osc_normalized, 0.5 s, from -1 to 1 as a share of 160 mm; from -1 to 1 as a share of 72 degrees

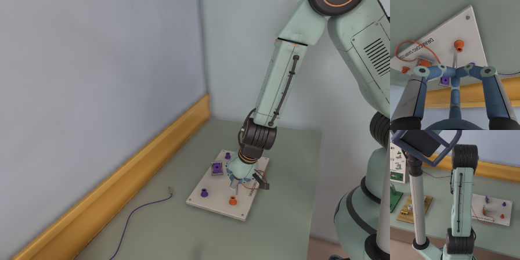R 330 221 898, 41 -3 -91, 52 83 20, 0, tips 0 -7 133, 6 5 133, -6 4 134. Base. Camera -137 689 1460, 72 -51 -47, -62 -78 -10

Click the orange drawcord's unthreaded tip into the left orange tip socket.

[0.064, 0.036, -0.026, 0.000, 0.000, 0.000, 0.91, 0.000, 0.000, 0.000, 0.000, 0.000, 0.000, 0.000, 0.000, 0.000, 0.000, 0.000, 0.000]
